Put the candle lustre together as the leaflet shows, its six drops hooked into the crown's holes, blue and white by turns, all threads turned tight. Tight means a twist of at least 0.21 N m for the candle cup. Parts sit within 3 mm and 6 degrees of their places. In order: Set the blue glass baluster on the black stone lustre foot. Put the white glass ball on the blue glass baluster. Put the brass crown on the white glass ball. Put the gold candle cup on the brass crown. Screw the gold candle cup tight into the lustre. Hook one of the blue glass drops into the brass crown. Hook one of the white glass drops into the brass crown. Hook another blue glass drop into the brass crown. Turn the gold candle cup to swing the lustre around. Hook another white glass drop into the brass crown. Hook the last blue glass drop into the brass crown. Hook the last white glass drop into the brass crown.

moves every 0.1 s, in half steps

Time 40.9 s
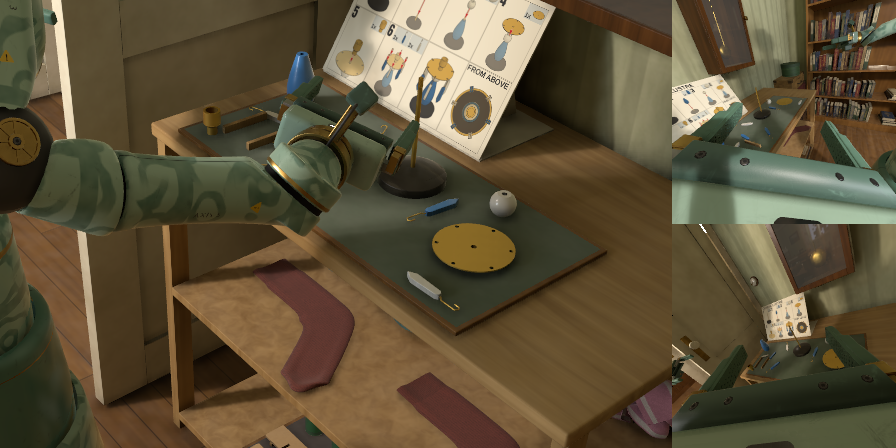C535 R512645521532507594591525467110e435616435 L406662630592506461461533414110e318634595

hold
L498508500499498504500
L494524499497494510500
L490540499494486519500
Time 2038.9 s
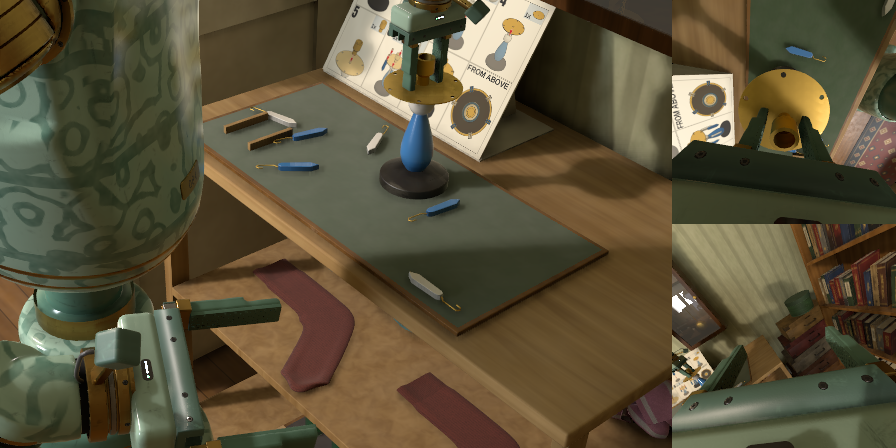C535 R498645409595507531529525408110e376632409 L537689621500600499420500440036e491582643

L498500500500500500465
L500500500
hold
hold
L500502500
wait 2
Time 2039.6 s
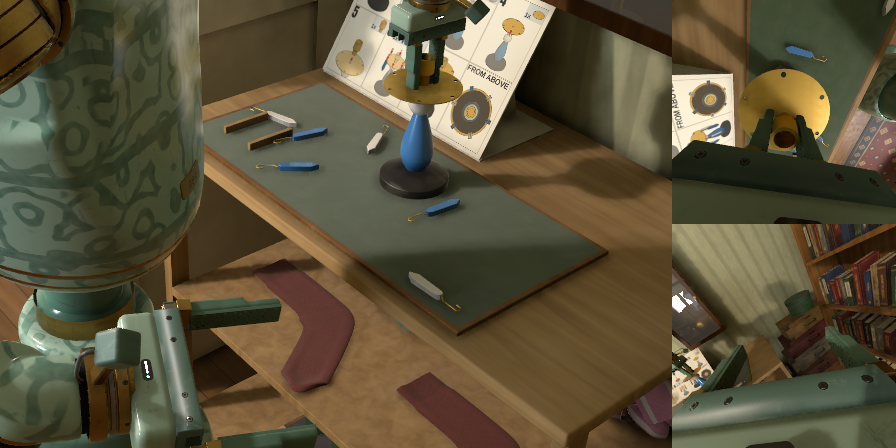C535 R498645409595507531529525408110e376632409 L537689621500600499420500440029e491582642

L500502500500500500515
hold
hold
hold
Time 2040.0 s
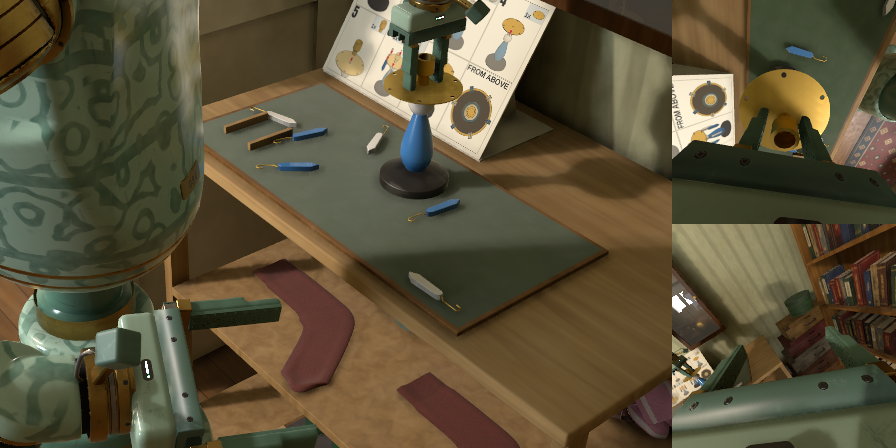C535 R498645409595507531529525408110e376632409 L537689621500600499420500440044e491582642

L498502500498500500460
L498500500498500500460
L498502502500500500471
hold
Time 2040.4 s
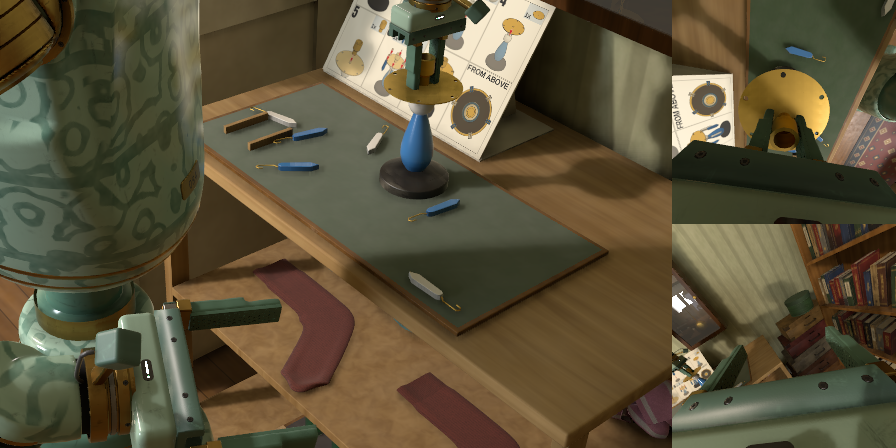C535 R498645409595507531529525408110e376632409 L537689621500600499420500440029e491582643

hold
hold
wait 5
L500502500500500500515
hold
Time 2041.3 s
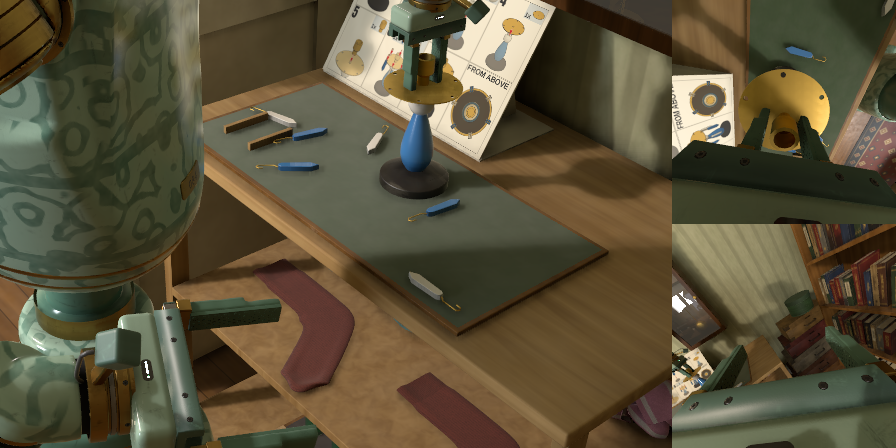C535 R498645409595507531529525408110e376632409 L537689621500600499420500440044e491582643

hold
hold
L498500502500500500460
L498500502500500500460
L500500500500500500461
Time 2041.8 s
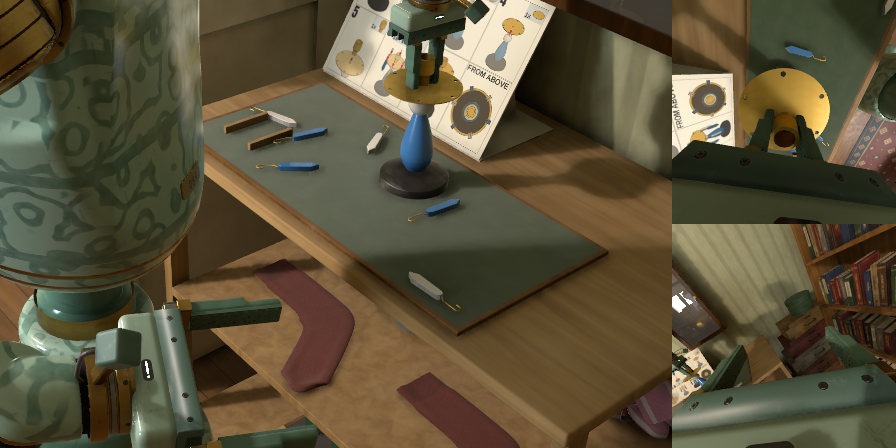C535 R498645409595507531529525408110e376632409 L537689622500600499420500440029e491582643

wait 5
L500502500
hold
hold
L500502500500500500515
hold
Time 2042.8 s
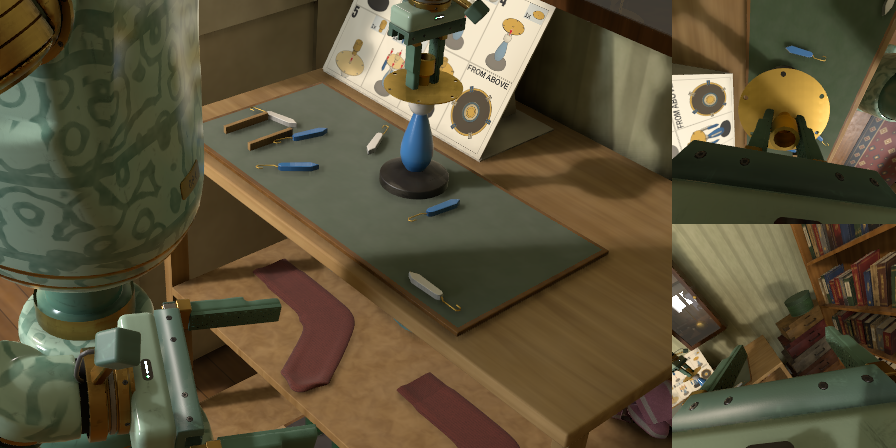C535 R498645409595507531529525408110e376632409 L537689621500600499420500440042e491582643

L500500500
hold
L500500500500500500460
L500500500500500500460
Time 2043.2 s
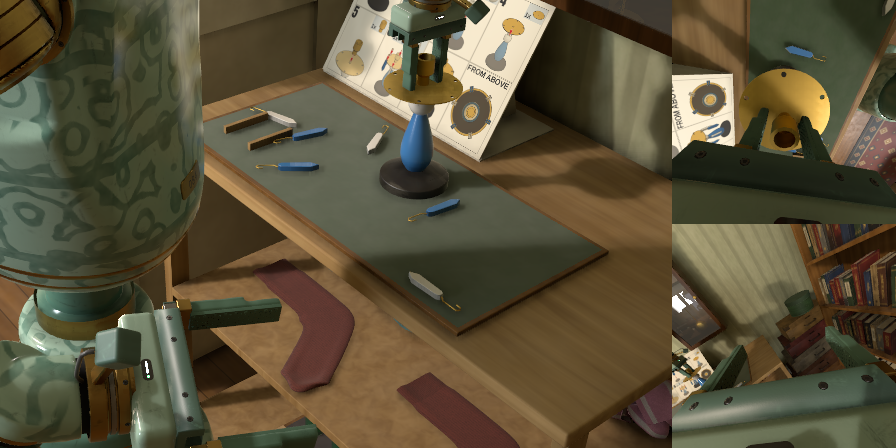C535 R498645409595507531529525408110e376632409 L537689621500600499420500440030e491582642

L500500500500500500470
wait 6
L500502500
hold
hold
L500502500500500500515
hold
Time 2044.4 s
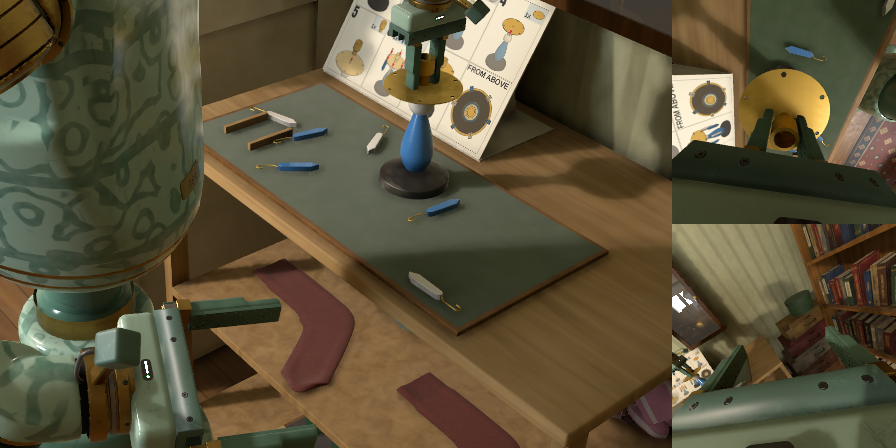C535 R498645409595507531529525408110e376632409 L537689621500600499420500440043e491582642

hold
L498500500
L498500500500500500460
L498500500500500500460
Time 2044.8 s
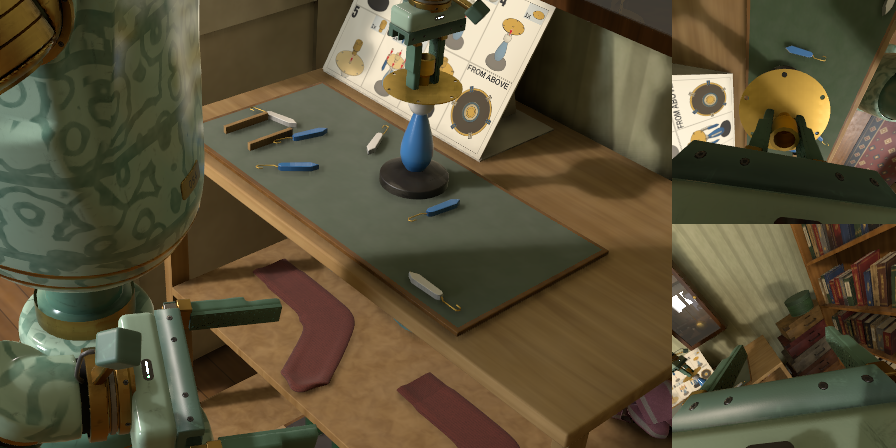C535 R498645409595507531529525408110e376632409 L537689621500600499420500440029e491582642

L500500500500500500471
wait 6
L500502500
hold
hold
L500502500500500500515
hold
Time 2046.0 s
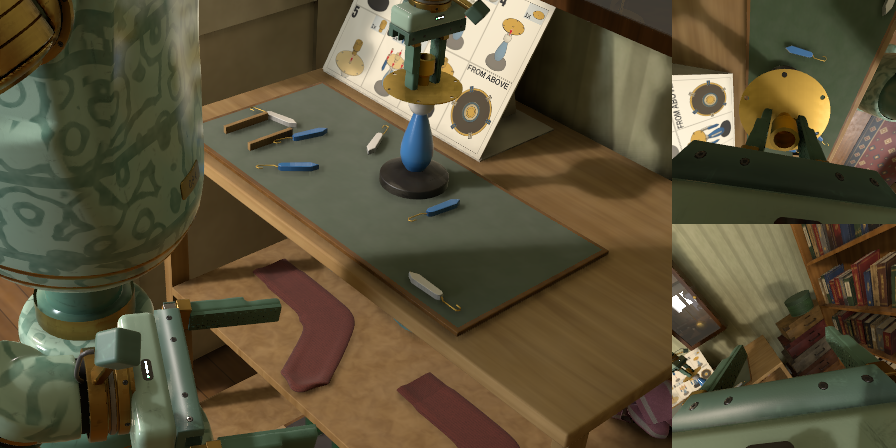C535 R498645409595507531529525408110e376632409 L537689621500600499420500440043e491582642

hold
L498500500
L498500500498500500460
L500500500498500500460
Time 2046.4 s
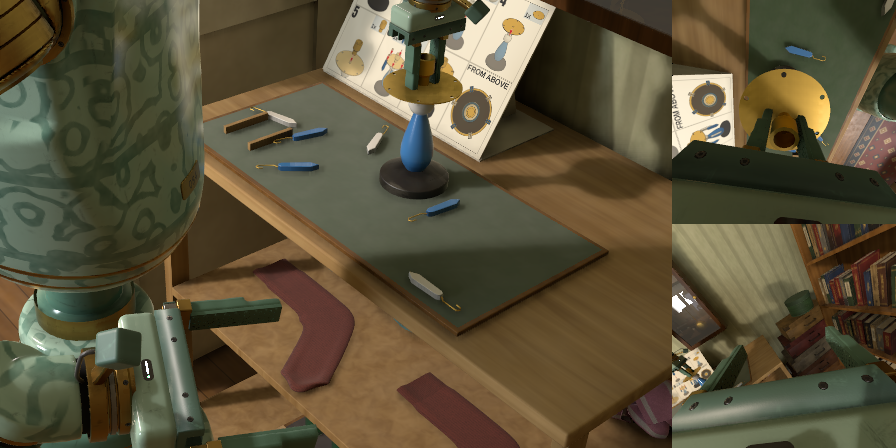C535 R498645409595507531529525408110e376632409 L537689621500600499420499440029e491582643

L500500500500500500468
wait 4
L500502500
hold
hold
L500502500500500500515
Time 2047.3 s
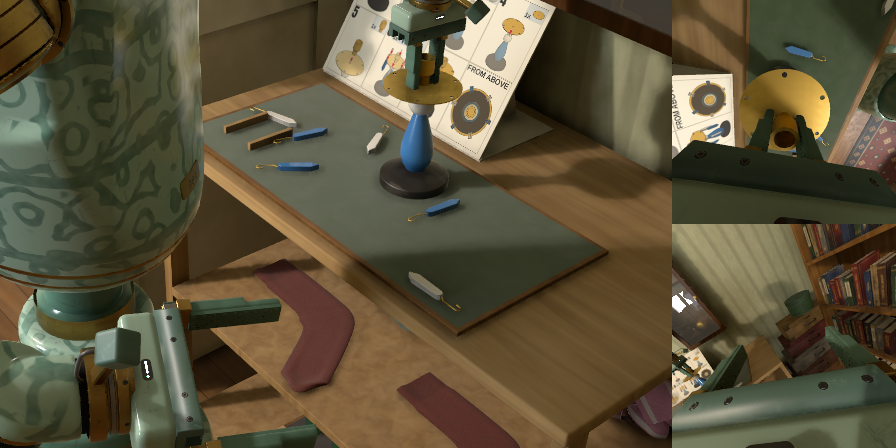C535 R498645409595507531529525408110e376632409 L537689621500600499420499440029e491582642

hold
hold
hold
L500500502500500500460
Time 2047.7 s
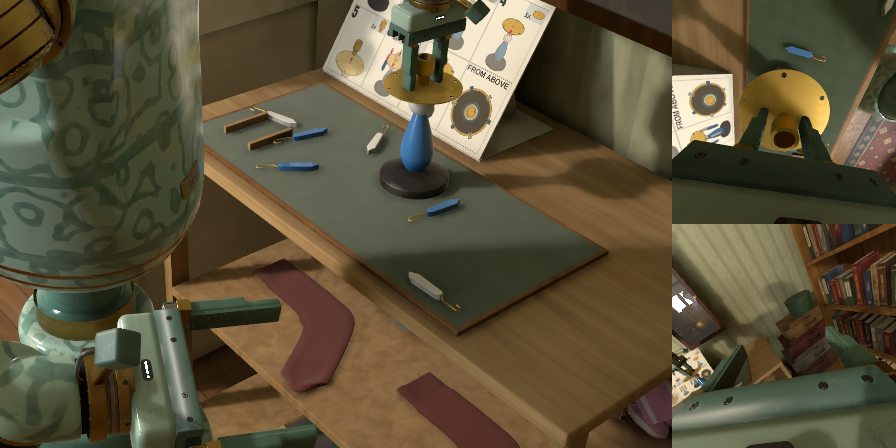C535 R498645409595507531529525408110e376632409 L537689621500600499420499440044e491582642

L500500502500500500460
L500500500500500500461
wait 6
L500502500
hold
hold
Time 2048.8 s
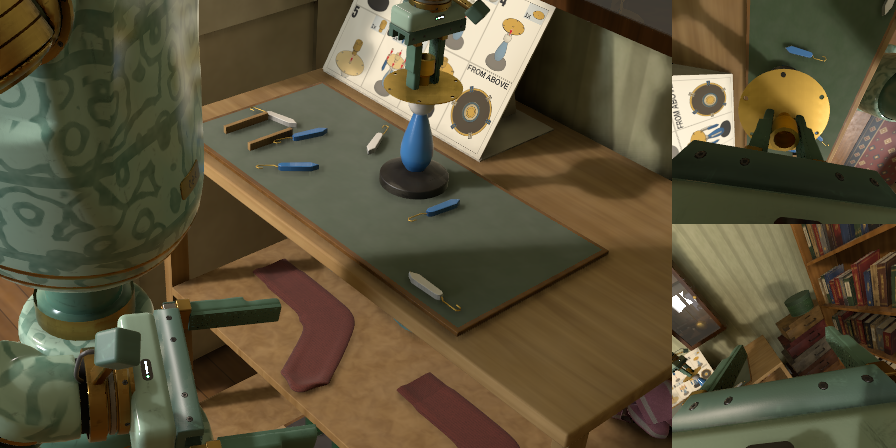C535 R498645409595507531529525408110e376632409 L537689621500600499420500440029e491582642

L500502500500500500515
hold
L498500500
hold
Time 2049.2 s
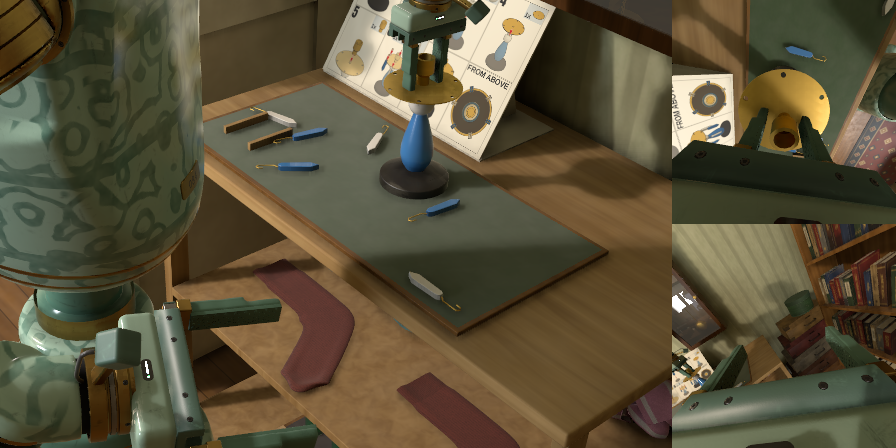C535 R498645409595507531529525408110e376632409 L537689621500600499420500440044e491582642

L500500502500500500460
L500500500500500500460
L500500500500500500471
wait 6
L500502500
hold
hold
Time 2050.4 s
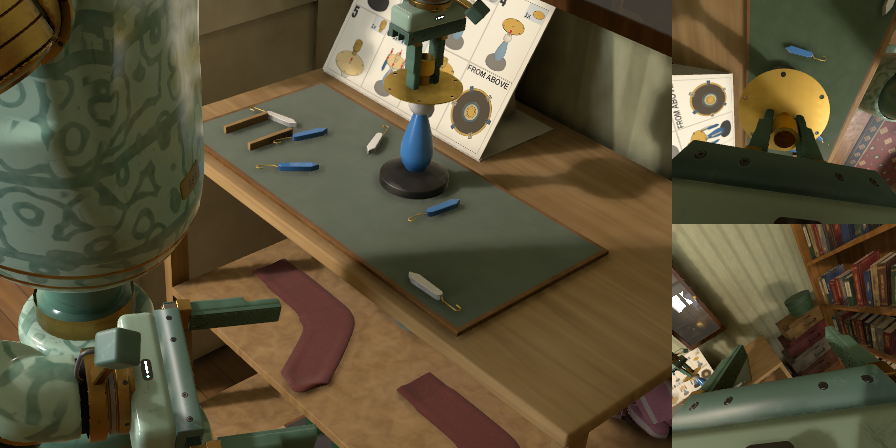C535 R498645409595507531529525408110e376632409 L537689621500600499420500440029e491582642

L500502500500500500515
hold
hold
hold
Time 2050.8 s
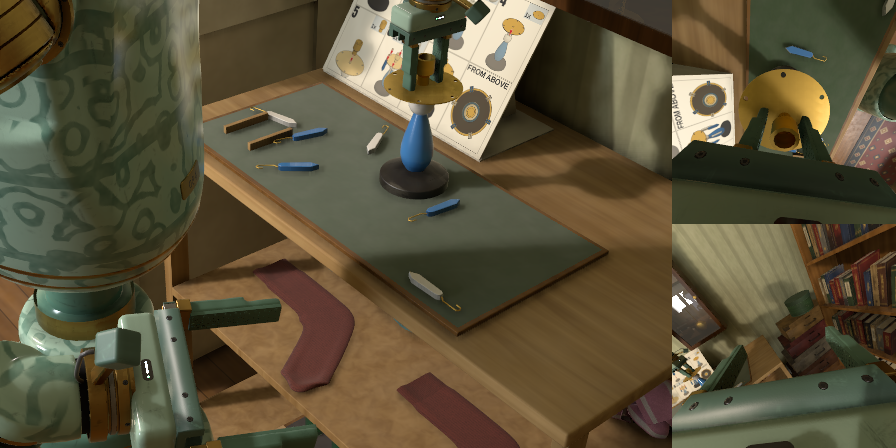C535 R498645409595507531529525408110e376632409 L537689621500600499420500440044e491582642

L498500500500500500460
L498500500500500500460
L500500500498500500471
hold
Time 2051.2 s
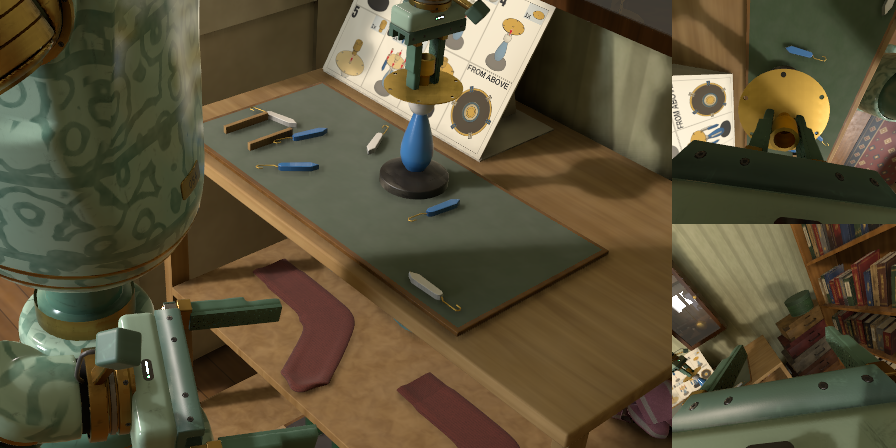C535 R498645409595507531529525408110e376632409 L537689621500600499420499440029e491582642

hold
L500500500500500500500
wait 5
L500502500
hold
hold
L500502500500500500515
hold
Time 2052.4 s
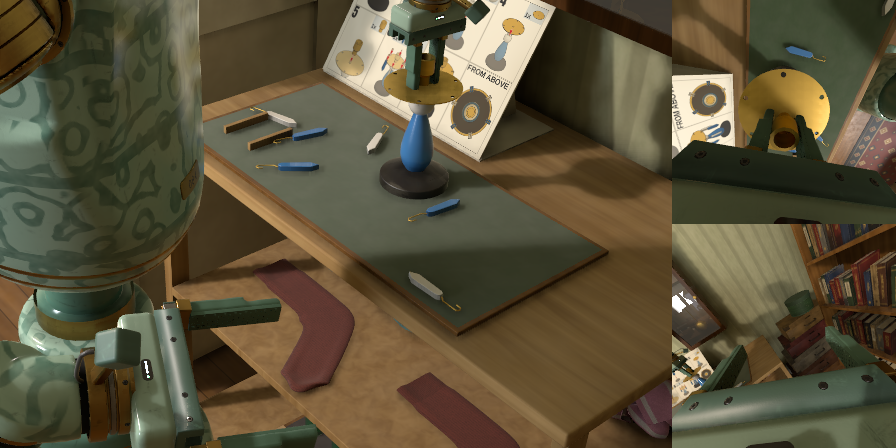C535 R498645409595507531529525408110e376632409 L537689621500600499420500440040e491582642

L498500502
hold
hold
hold
L500500500500500500460
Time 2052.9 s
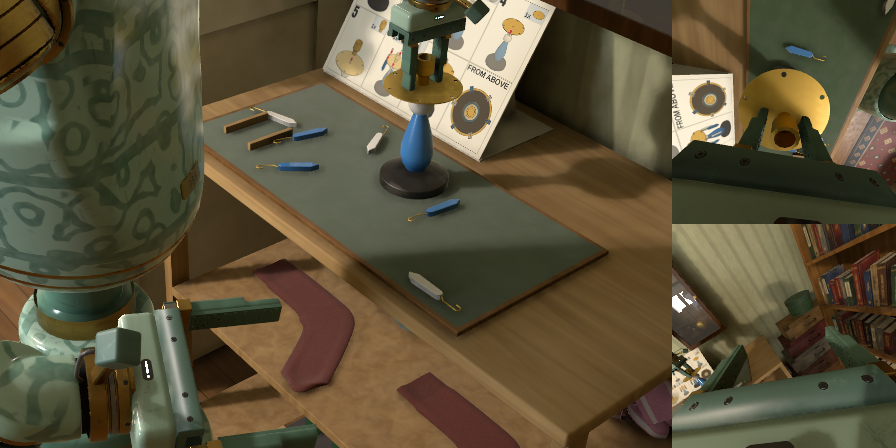C535 R498645409595507531529525408110e376632409 L537689622500600499420500440044e491582643

L500500500500500500460
L500500500500500500460
L500500500500500500490
L500500500500500500490
L500500500500500500490
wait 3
L500502500
hold
hold
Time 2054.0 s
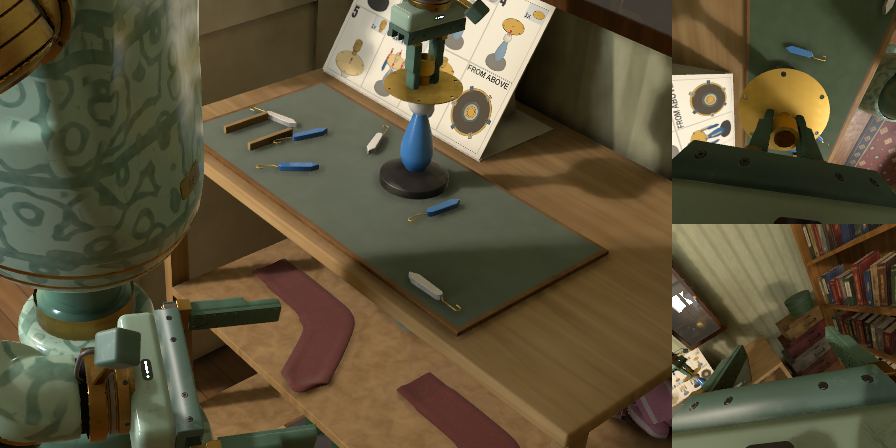C535 R498645409595507531529525408110e376632409 L537689622500600499420500440029e491582642

L500502500500500500515
L500500500
hold
hold
L500500500500500500460
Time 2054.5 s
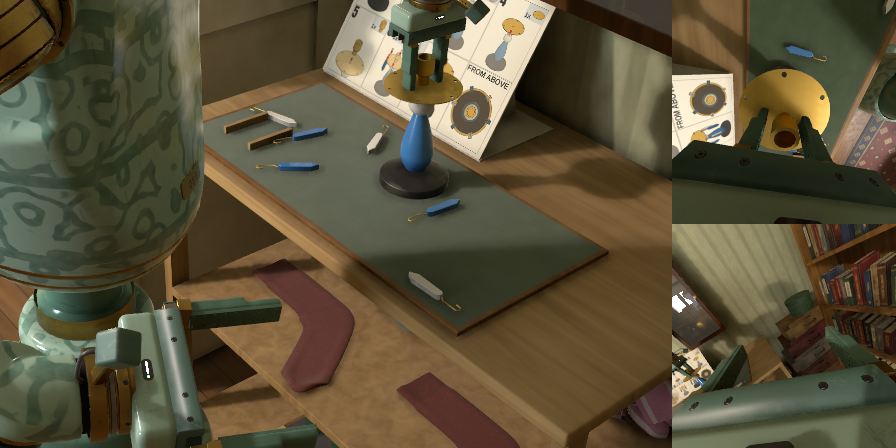C535 R498645409595507531529525408110e376632409 L537689621500600499420500440044e491582642

L500500500500500500460
L500500500500500500461
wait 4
L500502500
hold
hold
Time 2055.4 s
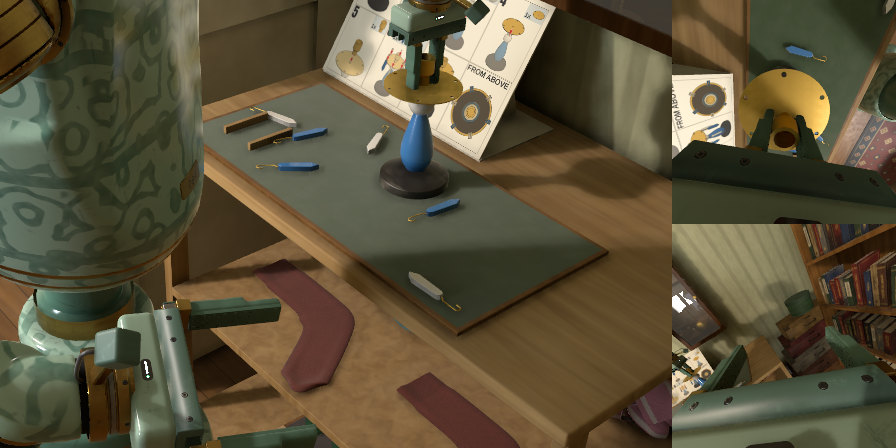C535 R498645409595507531529525408110e376632409 L537689621500600499420500440029e491582642

L500502500500500500515
hold
L500500500
hold
hold
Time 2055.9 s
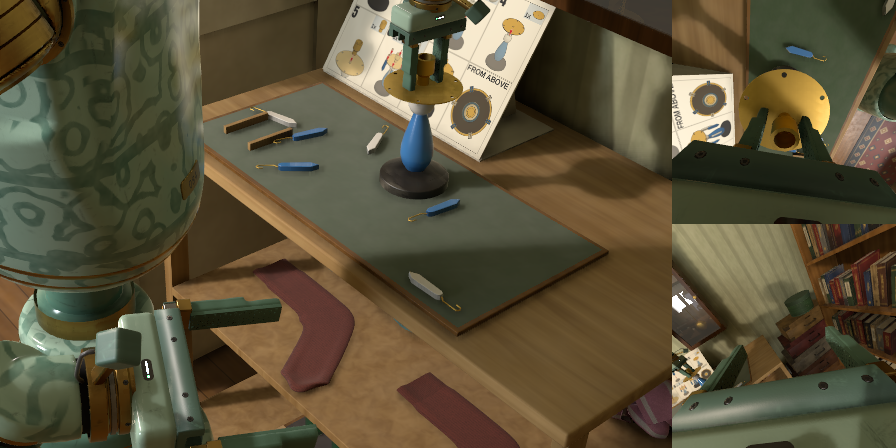C535 R498645409595507531529525408110e376632409 L537689621500600499420500440044e491582642

L498500500500500500460
L498500500500500500460
L500500500500500500465
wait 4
L500502500
hold
hold
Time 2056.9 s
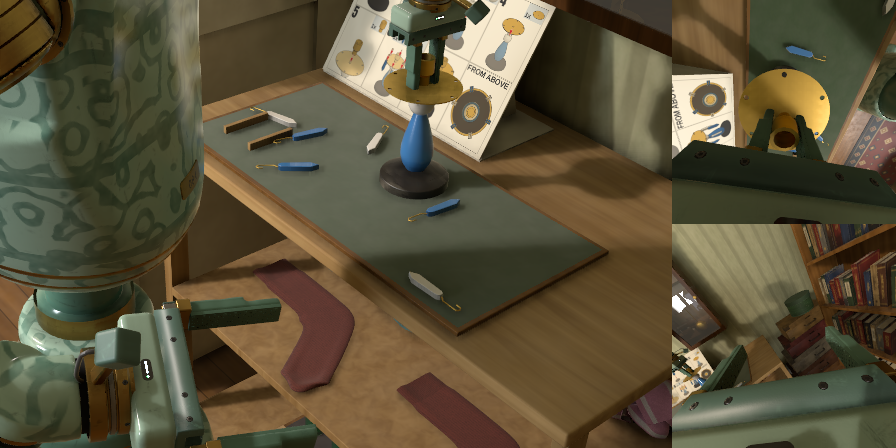C535 R498645409595507531529525408110e376632409 L537689621500600499420500440029e491582642

L500502500498500500515
hold
hold
hold
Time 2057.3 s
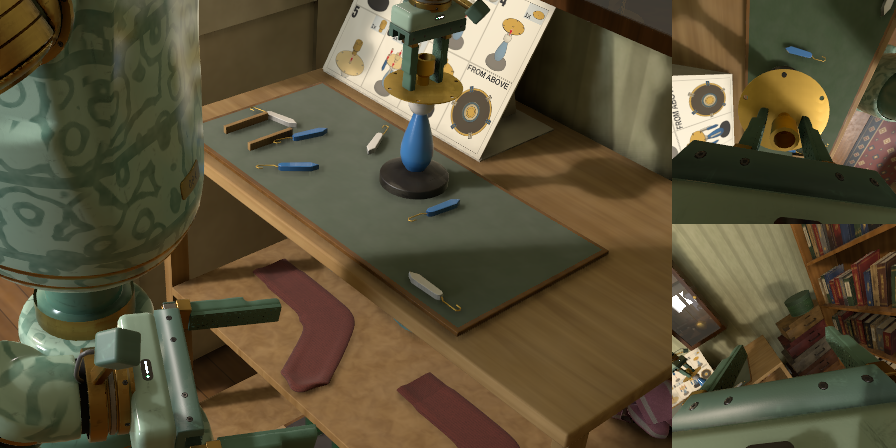C535 R498645409595507531529525408110e376632409 L537689621500600499420499440044e491582643

L500502502500500500460
L500502502500500500460
L498502500500500500468
hold
L500502500500500500500
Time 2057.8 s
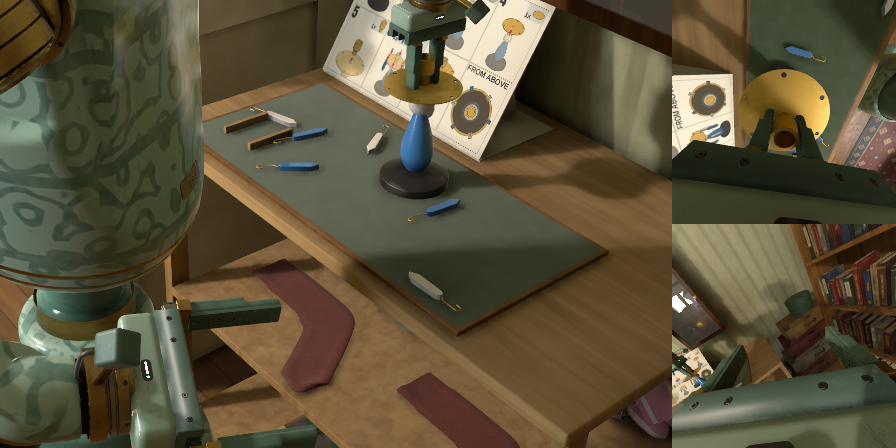C535 R498645409595507531529525408110e376632409 L537689621500600499420499440029e491582642

hold
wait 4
L500502500500500500515
hold
hold
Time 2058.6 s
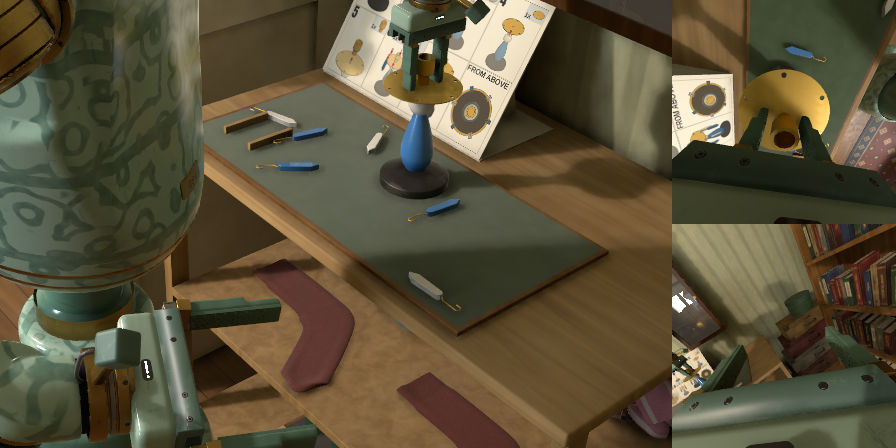C535 R498645409595507531529525408110e376632409 L537689621500600499420500440044e491582642

hold
L498502502500500500460
L498502502500500500460
L500502500500500500461
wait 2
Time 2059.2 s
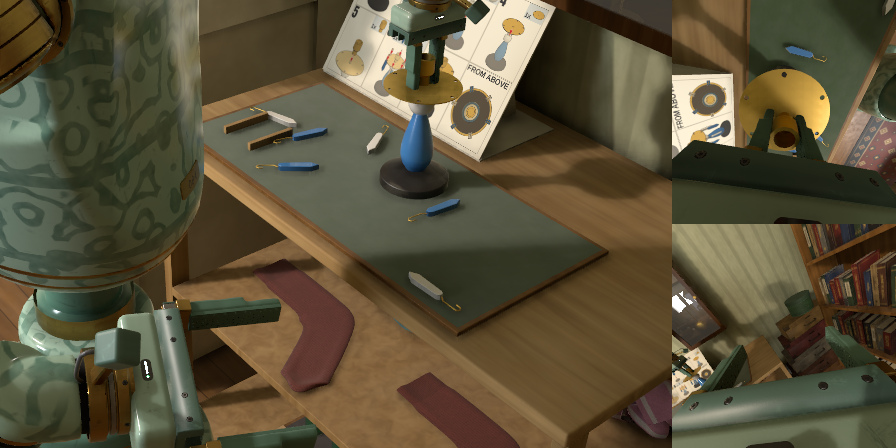C535 R498645409595507531529525408110e376632409 L537689621500600499420500440029e491582642

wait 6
L500502500500500500515
hold
hold
hold
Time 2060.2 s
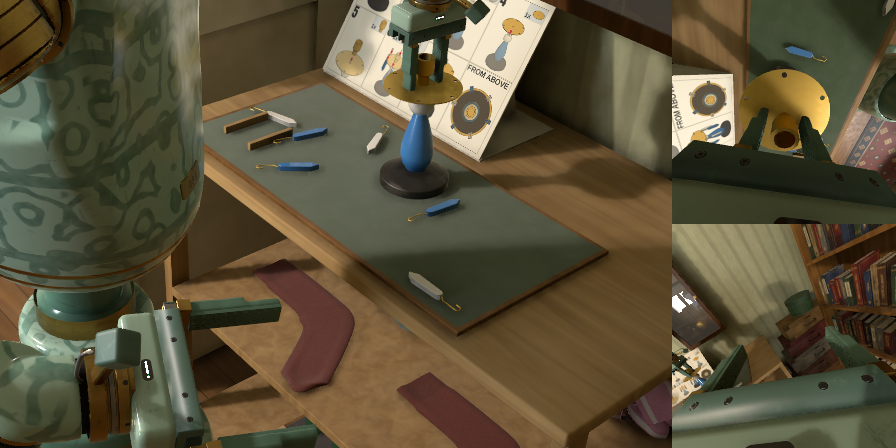C535 R498645409595507531529525408110e376632409 L537689621500600499420500440044e491582642

L498502500500500500460
L498500500500500500460
L500502500500500500460
L500502500500500500490
L500502500500500500490
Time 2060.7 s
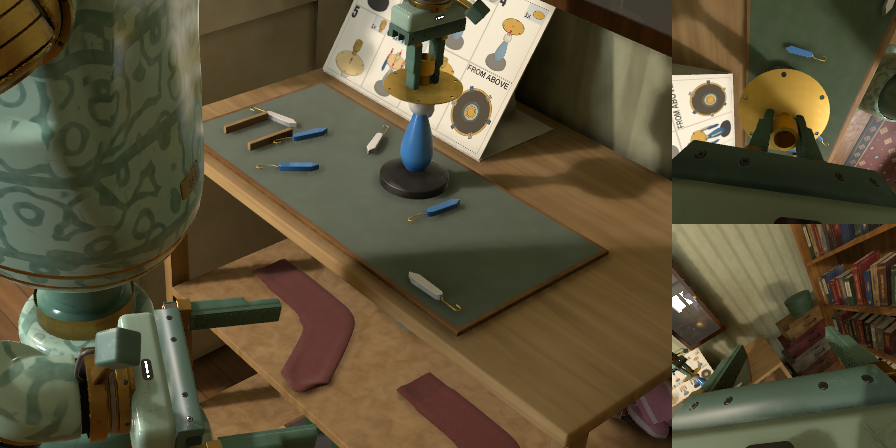C535 R498645409595507531529525408110e376632409 L537689621500600499420500440029e491582642

L500502500500500500490
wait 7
L500502500500500500515
hold
hold
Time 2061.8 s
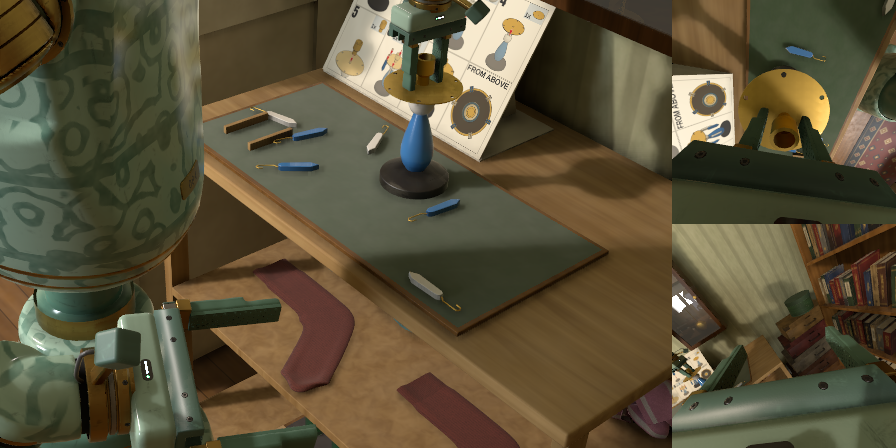C535 R498645409595507531529525408110e376632409 L537689621500600499420500440044e491582642

hold
L500500500500500500460
L500500500500500500460
L500502500498500500471
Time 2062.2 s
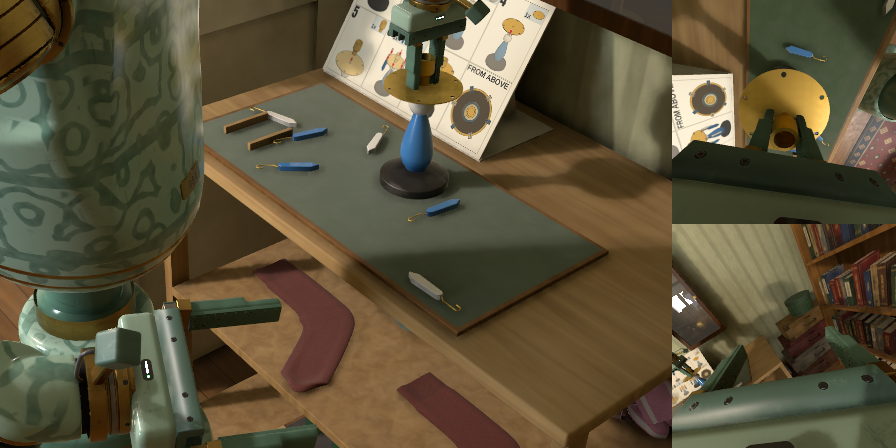C535 R498645409595507531529525408110e376632409 L537689621500600499420500440029e491582642

hold
hold
L500502500500500500500
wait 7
L498502500500500500515
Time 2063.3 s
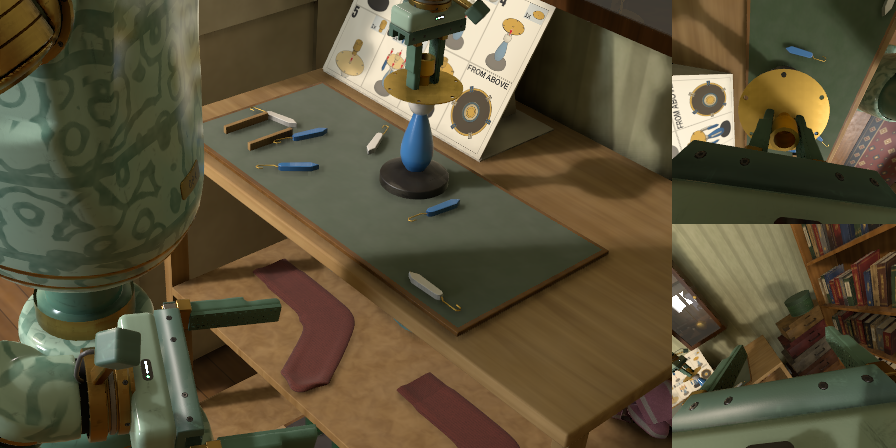C535 R498645409595507531529525408110e376632409 L537689621500600499420500440029e491582642

hold
L500502502
hold
L500502500500500500460
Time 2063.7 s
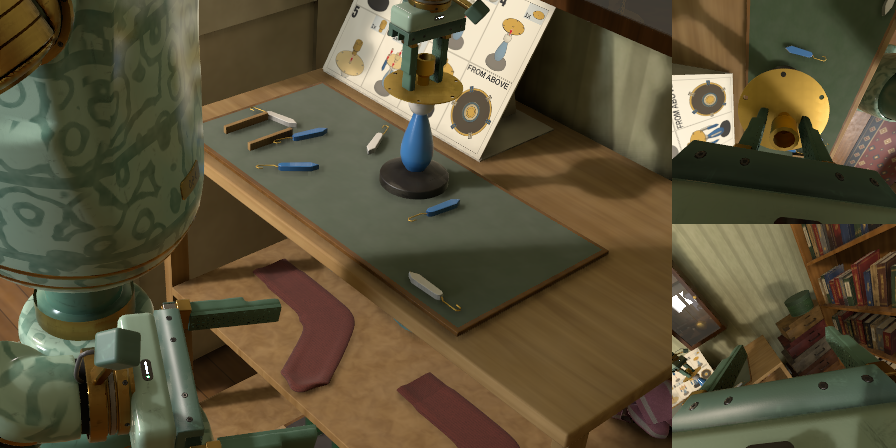C535 R498645409595507531529525408110e376632409 L537689621500600499420500440044e491582642

L500500500500500500460
L500502500500500500461
hold
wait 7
L500502500500500500515
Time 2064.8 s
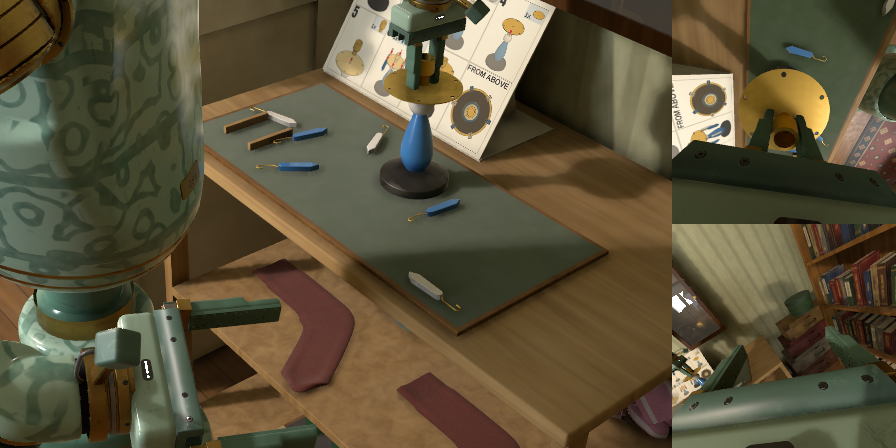C535 R498645409595507531529525408110e376632409 L537689621500600499420500440029e491582642

hold
hold
hold
L500500500498500500460
L500500500498500500460
